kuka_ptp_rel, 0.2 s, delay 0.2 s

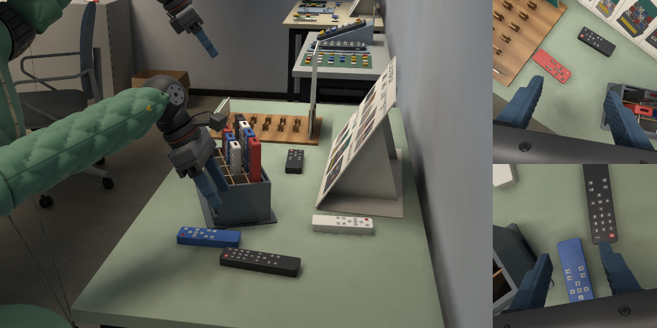R joints 74 60 -72 120 61 -82 -116, 759 -291 124, 48 1 -88, -8 -100 -5, 52. L joints 135 40 -119 128 -96 78 -78, 667 150 306, 52 19 -83, 32 -95 -1, 68. Torso joints 567. Base. Camera 937 -1291 617, -11 91 -39, 99 12 0

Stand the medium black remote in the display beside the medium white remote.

R: PTP_REL {A1 -0.36, A2 -0.60, A3 -0.35, A4 -2.11, A5 1.97, A6 -1.47, A7 -0.51}
L: PTP_REL {A1 0.04, A2 0.03, A3 0.01, A4 0.06, A5 0.00, A6 0.02, A7 0.03}
